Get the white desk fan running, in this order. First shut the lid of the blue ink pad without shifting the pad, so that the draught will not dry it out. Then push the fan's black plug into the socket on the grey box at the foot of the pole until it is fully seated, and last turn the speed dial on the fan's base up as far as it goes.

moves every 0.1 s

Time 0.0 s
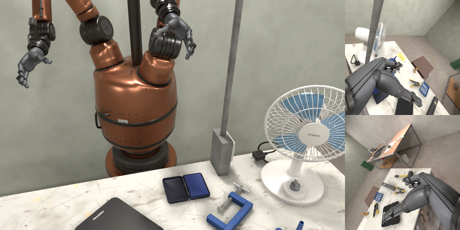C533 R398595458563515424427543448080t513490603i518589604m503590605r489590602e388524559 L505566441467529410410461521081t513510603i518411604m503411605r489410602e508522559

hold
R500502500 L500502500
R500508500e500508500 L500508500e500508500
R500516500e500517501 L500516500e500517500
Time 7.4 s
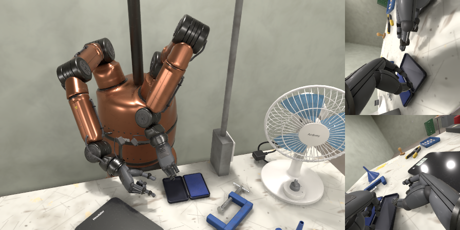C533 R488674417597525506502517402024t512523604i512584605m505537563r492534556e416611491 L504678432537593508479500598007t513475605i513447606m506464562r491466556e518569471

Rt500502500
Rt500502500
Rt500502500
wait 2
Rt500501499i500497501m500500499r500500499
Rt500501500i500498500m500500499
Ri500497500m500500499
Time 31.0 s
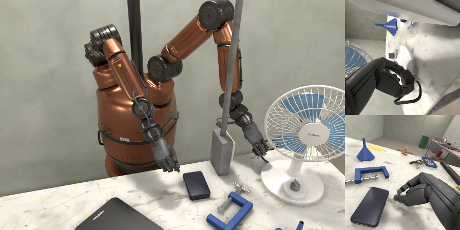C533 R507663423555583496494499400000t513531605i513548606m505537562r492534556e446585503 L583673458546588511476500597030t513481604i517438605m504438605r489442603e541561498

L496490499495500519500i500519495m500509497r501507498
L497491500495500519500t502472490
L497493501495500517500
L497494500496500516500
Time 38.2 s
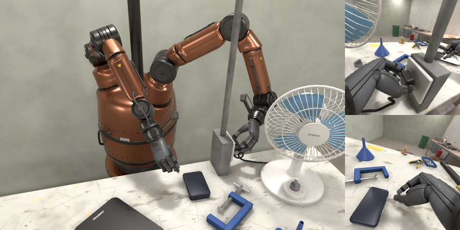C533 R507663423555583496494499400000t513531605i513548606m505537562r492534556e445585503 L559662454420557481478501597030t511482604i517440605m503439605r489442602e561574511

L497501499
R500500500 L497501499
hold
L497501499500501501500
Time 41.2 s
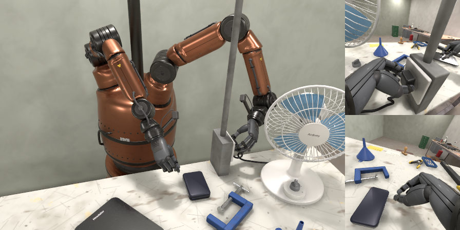C533 R507663423555583496494499400000t513531605i513548606m505537562r492534556e445585503 L558662453419556481478501598031t512483604i517440605m503440605r489443601e561575510

L515500505t500503500i500497500m500497500r500496500
L526497511t500505500i500495500m500495500r500494500
L530494516500500500500t499507500i500492500m500493500r500491500
R500499500 L519495511t500504500i500495500m500496500r500493501
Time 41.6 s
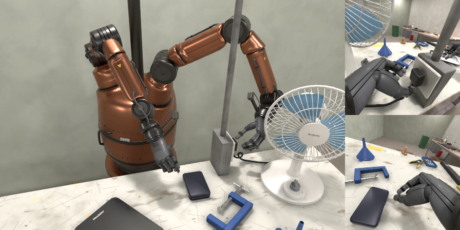C533 R507663423555583497494500400000t513531605i513548606m505537562r492534556e445585503 L567661457419555482478501598041t513488604i517434605m503434605r489437601e563577511

L506497504i501498500r500495501
Lt500499500
R500500500
hold
L500500500t500502501i499497501m500504499
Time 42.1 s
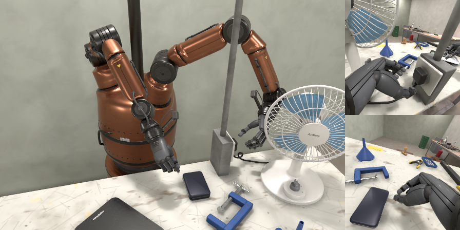C533 R507663423555583496494499400000t513531605i513548606m505537562r492534556e445585503 L569660458419555482478501598045t513489604i518432605m503433605r489432602e563577512

Lt500508501i498490501m501515491r501512495
Lt500516500i496486500m501526476r502529480
Lt500518498i496485498m502526464r502532464
Li497488498m501514469r500521462
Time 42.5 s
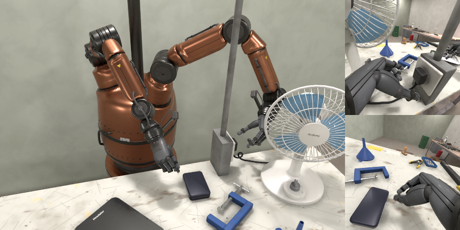C533 R507663423555583496494499400000t513531605i513548606m505537562r492534556e445585503 L569660458419555482478501598053t512503605i515418606m504458582r491460583e563577512

Lt500507498m500505484r500507473
Lm501502494r501501490
Lm500501496r501500495
hold
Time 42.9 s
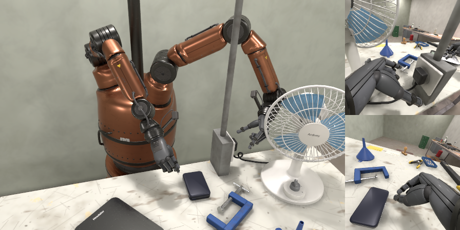C533 R507663423555583496494500400000t513531605i513548606m505537562r492534556e445585503 L569660458419555482478501598059t512510603i513413604m505464565r491467558e563577512

L500500500500500499500t500491502i499505501
L501500498499501492500t500483502i499512501
L501500496498501485500t500484501i500512500e492488502
L501500495498501482500t500489500e490485502
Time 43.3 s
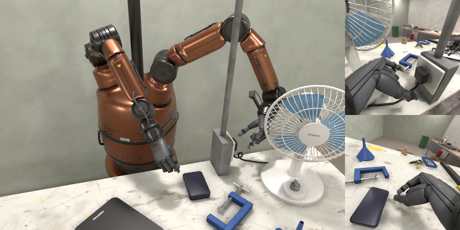C533 R507663422555583496494500400000t513531605i513548606m505537562r492534556e445585503 L569661457425564481480505598040t512497605i512424606m505463562r492467556e561575512

L502500495499500482500t500492499i500507499e489485501
L501500494498501482500i500504500
L501501495498501481500t501485498i501515499m500500498r500500498
L501501495498501481500t500496500i500504500m501500500r500499500
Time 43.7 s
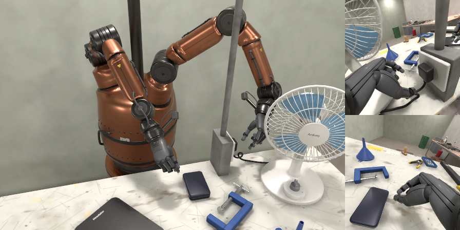C533 R507663422555583496494500400000t513531605i513548606m505537562r492534556e445585503 L570662455445581480483513598027t513487604i513432605m505463562r492467555e556569512

L501501495498501482500t501488499i501513499m500500498r500499498e486488494
L501501494498501482500t500506501i500495501m500500501r500500501
L500501494498500481500i500495500
L501501495498501481500
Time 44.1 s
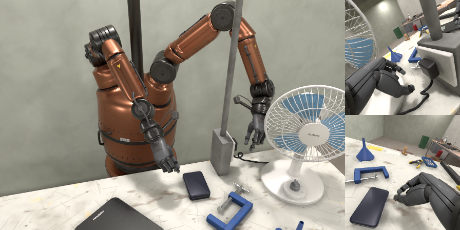C533 R507663422555583497494500400000t513531605i513548606m505537562r492534556e445585503 L572663452469592477489521597023t513485604i513435606m505464562r492466555e551564510

L501501495498502482500
L501502494498502482500
L501503494499502482500
L501503493499503481500
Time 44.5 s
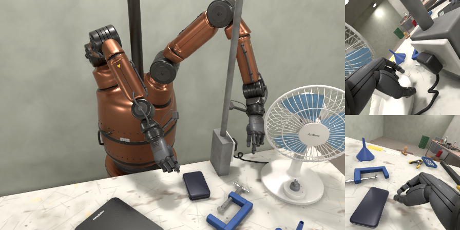C533 R507663422555583496494500400000t513531605i513548606m505537562r492534556e445585503 L573664450494596474498525597028t513489605i513432605m505463562r492466556e548562510

L502502493499504481500
L502503493499504482500
L502503492499505482500
L503503492500506482500
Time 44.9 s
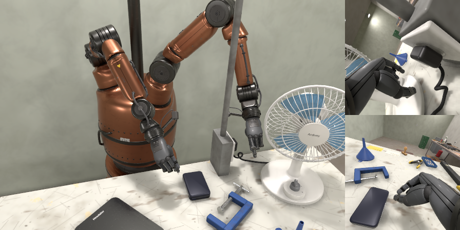C533 R507663423555583496494499400000t513531605i513548606m505537562r492534556e445585503 L575665446518594472511527596028t513489605i513432605m505463562r492466556e547561508

L503503491501506482500
L503504490501507483500
L504504489501508483500
L505504489502509484500
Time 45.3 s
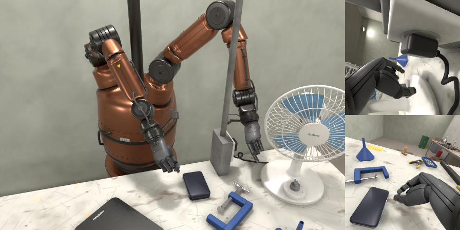C533 R507663422555583496494500400000t513531605i513548606m505537562r492534556e445585503 L577667442539587469527521594028t513489605i513432605m505463562r492466556e548563505

L505504489502510484500
L506504488502511484500
L507504487502511485500
L507504487501511485500e508509495
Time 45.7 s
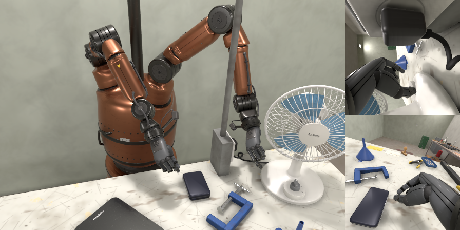C533 R507663422555583496494499400000t513531605i513548606m505537562r492534556e445585503 L580668436553577464545510589028t513489605i513432605m505463562r492466556e550566502

L508505487501511485500
L509505486500511486500
L510506485498512486500
L511506484497513487500
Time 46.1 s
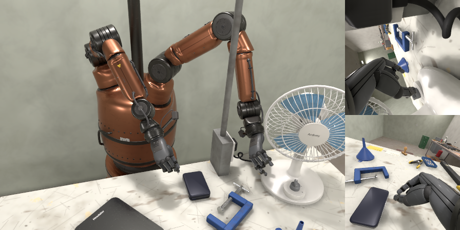C533 R507663422555583496494500400000t513531605i513548606m505537562r492534556e445585503 L584670429561564454561500579028t513489605i513432605m505463562r492466556e554572499

L513507484496513488500
L514507484495514489500
L514507485495513489500
L509504491497508493500
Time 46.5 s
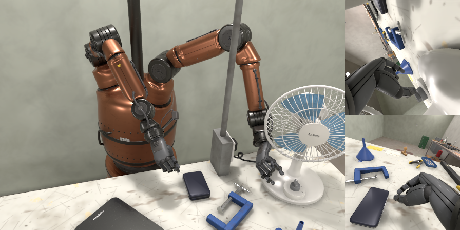C533 R507663422555583496494499400000t513531605i513548606m505537562r492534556e445585503 L590673422560550438575493566028t513489605i513432605m505463562r492466556e559581497

hold
hold
L499499500
hold
hold
